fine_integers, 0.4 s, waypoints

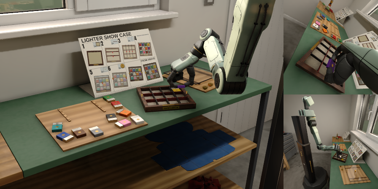R 264 -434 67, 3 -5 -100, 97 26 2, 18, tips 22 30 129, 24 81 130, 8 54 76, -14 51 68. Base. Camera 339 965 629, 7 -91 -40, -100 -8 1
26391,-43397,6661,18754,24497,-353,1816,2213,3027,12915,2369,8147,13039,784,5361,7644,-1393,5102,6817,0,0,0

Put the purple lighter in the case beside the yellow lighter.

26009,-43628,5661,18805,24541,-499,343,2512,4628,12215,2533,6713,12416,784,5315,7668,-1392,5154,6763,9,4,1
